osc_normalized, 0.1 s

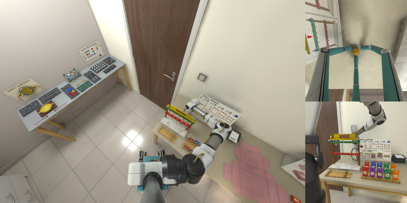R 565 -454 17, -1 0 -100, -35 94 0, 35, tips 0 -24 200, 21 12 199, -21 12 199. Base. Camera 48 -13 1195, 53 -1 -85, -3 -100 -1

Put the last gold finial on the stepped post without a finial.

[0.000, 0.000, 0.000, 0.000, 0.000, 0.000, 0.62, 0.000, 0.018, 0.000, -0.013, -0.006, 0.000, 0.013, -0.006, 0.000, 0.000, 0.000, 0.000]
